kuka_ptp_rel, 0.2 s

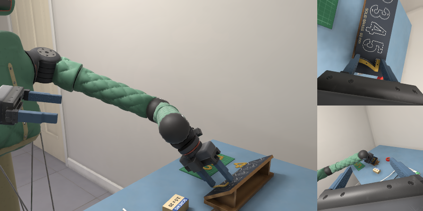R joints 30 33 -4 139 -119 70 12, 647 -177 1154, 69 70 -19, 70 -71 -7, 110. L joints 63 30 -63 96 27 -95 -44, 932 150 888, 59 27 -76, 80 -16 57, 59. Torso joints 599. Camera 1176 -594 1349, -50 82 -29, 86 52 -1

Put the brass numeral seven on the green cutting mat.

L: PTP_REL {A1 0.14, A2 0.62, A3 0.26, A4 1.30, A5 0.53, A6 -0.62, A7 -0.30}
L: GRIP(54.3)
